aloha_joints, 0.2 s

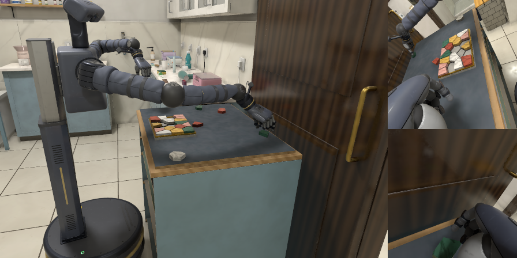R joints 77 41 -77 50 48 -54 84, 771 -443 892, 35 20 -91, 54 -84 2, 35, tips 15 12 125, 14 81 126, 6 43 74, -10 41 66, -21 39 60. L joints 115 71 -101 132 116 -59 -18, 360 165 1024, 0 0 -100, -22 97 0, 40, tips 15 -9 125, 15 -85 126, 7 -44 74, -10 -41 66, -21 -39 60. Torso joints 639. Base. Camera -26 -1372 1334, 40 84 -36, 91 -42 1
[2.014, 1.241, -1.755, 2.311, 2.025, -1.033, -0.323, 0.41, 0.015, -0.009, 0.125, 0.015, -0.085, 0.126, 0.007, -0.044, 0.074, -0.010, -0.041, 0.066, -0.021, -0.039, 0.060, 1.335, 0.716, -1.337, 0.873, 0.833, -0.939, 1.475, 0.36, 0.015, 0.012, 0.125, 0.014, 0.081, 0.126, 0.006, 0.043, 0.074, -0.010, 0.041, 0.066, -0.021, 0.039, 0.060, 0.639, 0.000, 0.000, 0.000]

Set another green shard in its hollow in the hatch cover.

[2.014, 1.241, -1.755, 2.311, 2.025, -1.033, -0.323, 0.42, 0.015, -0.009, 0.125, 0.015, -0.085, 0.126, 0.007, -0.044, 0.074, -0.010, -0.041, 0.065, -0.021, -0.039, 0.060, 1.332, 0.713, -1.338, 0.873, 0.819, -0.940, 1.499, 0.36, 0.015, 0.012, 0.125, 0.015, 0.081, 0.126, 0.006, 0.044, 0.073, -0.010, 0.041, 0.066, -0.021, 0.039, 0.060, 0.639, 0.000, 0.000, 0.000]
